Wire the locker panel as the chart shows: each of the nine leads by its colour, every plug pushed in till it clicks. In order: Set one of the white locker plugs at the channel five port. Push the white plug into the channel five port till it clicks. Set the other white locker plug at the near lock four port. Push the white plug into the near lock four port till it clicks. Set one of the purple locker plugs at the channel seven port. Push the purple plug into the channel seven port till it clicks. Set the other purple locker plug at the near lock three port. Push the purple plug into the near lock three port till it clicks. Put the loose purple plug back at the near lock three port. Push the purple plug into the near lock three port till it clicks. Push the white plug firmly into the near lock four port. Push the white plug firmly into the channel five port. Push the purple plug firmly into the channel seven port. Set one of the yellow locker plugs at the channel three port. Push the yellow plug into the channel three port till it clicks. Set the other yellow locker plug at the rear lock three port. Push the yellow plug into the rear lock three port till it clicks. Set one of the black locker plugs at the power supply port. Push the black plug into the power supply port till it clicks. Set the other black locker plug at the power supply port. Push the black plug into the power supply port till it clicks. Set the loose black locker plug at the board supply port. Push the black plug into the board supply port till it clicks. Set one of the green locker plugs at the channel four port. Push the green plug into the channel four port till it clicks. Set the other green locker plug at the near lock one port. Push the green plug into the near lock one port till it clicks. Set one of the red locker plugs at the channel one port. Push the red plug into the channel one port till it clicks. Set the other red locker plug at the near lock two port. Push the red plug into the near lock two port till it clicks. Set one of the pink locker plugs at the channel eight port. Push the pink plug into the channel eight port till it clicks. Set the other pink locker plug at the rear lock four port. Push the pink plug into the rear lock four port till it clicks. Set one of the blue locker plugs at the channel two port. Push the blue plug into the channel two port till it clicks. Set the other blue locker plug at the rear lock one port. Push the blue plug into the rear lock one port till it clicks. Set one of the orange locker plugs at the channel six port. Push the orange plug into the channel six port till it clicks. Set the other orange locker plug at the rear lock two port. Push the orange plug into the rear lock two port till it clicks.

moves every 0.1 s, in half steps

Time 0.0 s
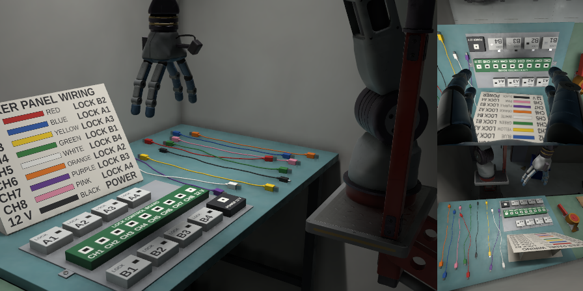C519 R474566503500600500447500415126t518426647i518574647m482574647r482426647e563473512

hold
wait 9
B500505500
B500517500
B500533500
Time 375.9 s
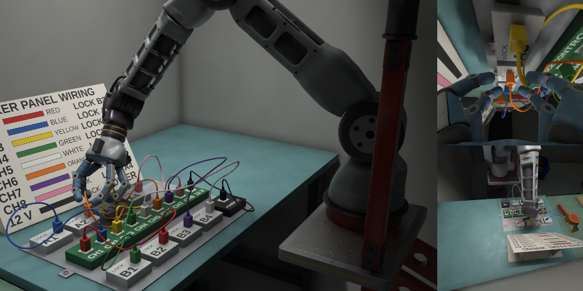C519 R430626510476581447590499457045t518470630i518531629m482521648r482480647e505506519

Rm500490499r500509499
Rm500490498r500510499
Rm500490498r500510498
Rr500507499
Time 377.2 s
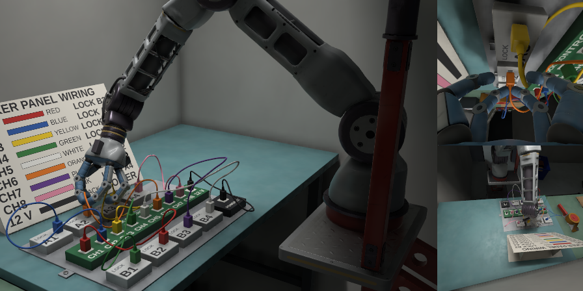C519 R429627509475581446590499457045t518470630i518531629m482508646r482491646e504506519

R500524498m500497499r500504499
R502522498m500496499r500506499
Rm500494498r500508498
R502508500m500492498r500510498
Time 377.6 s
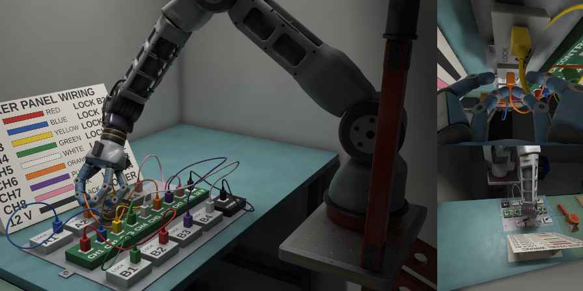C519 R429628509475580446590499457045t518470630i518531629m482509646r482492646e503507519

R502500502m500490498
R502500500m500491498r500510497
hold
hold
Rm500507500r500493500
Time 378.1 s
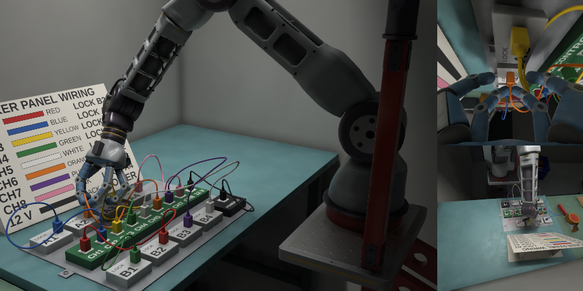C519 R430628510475581446590499457045t518470630i518531629m482509647r482492647e504507519

Rm500506499r500494499
Rm500506499r500494499
Rm500507500r500493500
Rm500507500r500493500
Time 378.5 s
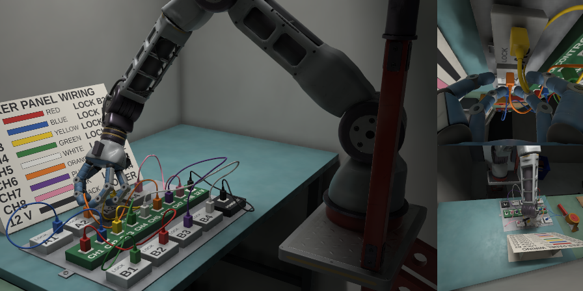C519 R430628509476581447590499457045t518470630i518531629m482515646r482485646e504507519

Rm500505501
Rr500497500
hold
hold
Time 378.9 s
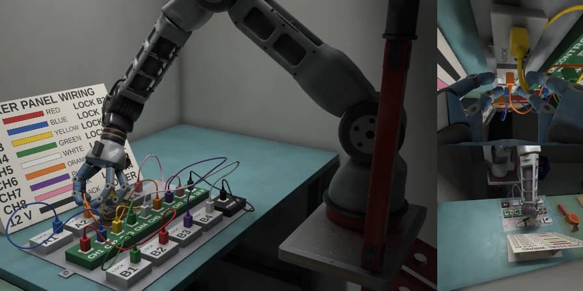C519 R430628509476581447590499457045t518470630i518531629m482520647r482480646e504507519

R503484510
R509466523
R517446534
R520434542
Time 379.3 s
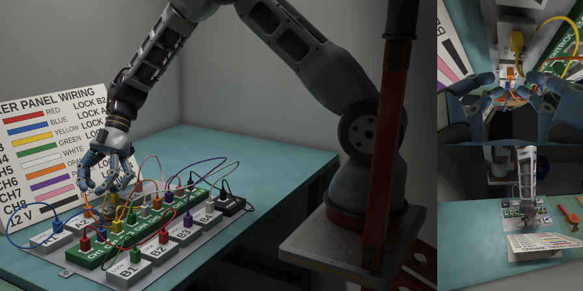C519 R432619515475581447590499457045t518470630i518531629m482520647r482480646e508503520

R522424545
R522424545
R522424543
R522426543
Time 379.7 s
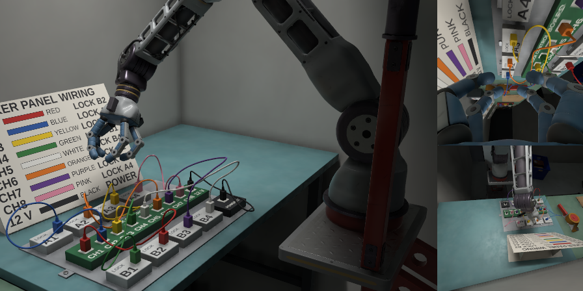C519 R437603525475581447590499457045t518470630i518531629m482520647r482480646e517495522

R524426543
R526430543
R524446539
R519466532
